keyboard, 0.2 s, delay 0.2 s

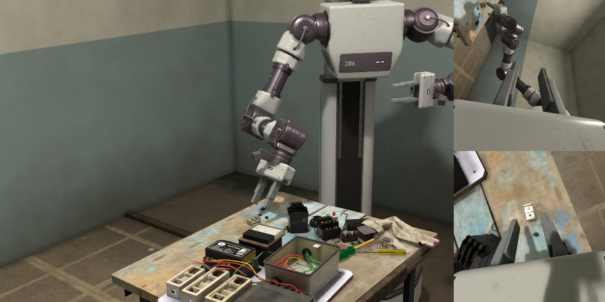R 69 695 1664, -45 82 -36, -63 0 78, 40. L 508 423 1887, -95 0 -32, 0 -100 0, 36. Camera 1365, -1 30 95, 100 4 0

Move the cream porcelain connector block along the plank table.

R> a3 f6 s3
